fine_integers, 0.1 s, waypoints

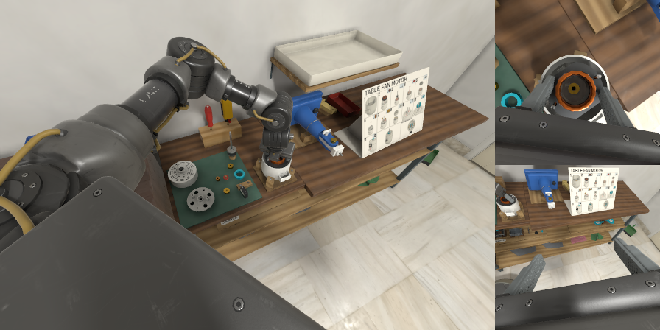R 450 -379 440, 72 42 -56, 66 -66 35, 110. L 608 221 125, 44 9 -89, 21 -98 0, 72. Base. Head 33 52. Camera 113 40 715, 52 34 -78, 54 -84 0
44959,-37891,44019,-24213,-12788,-14547,11000,60849,22128,12526,-29964,-3149,-7083,7166,0,0,0,5720,9029

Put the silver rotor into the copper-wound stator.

44997,-37870,44034,-24215,-12791,-14544,11000,60845,22347,13266,-29924,-3138,-7165,7166,13,0,4,5593,9015
